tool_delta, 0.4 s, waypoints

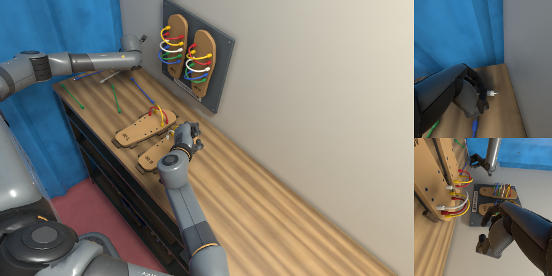R 68 643 557, 67 50 55, -46 -30 83, 8, tips 17 29 108, 25 64 109, 6 44 75, -13 40 67. L -267 755 1044, 24 94 24, 90 -12 -41, 0, tips 19 -37 108, 24 -51 109, 6 -44 66, -13 -40 58. Base. Camera 779, 12 75 65, 99 -15 0

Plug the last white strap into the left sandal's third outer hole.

R500500500500500500501t500499500i500500500m500500500r500500500 L504501491498499503500t501487493i499513492m500499498r500497498 B500500500
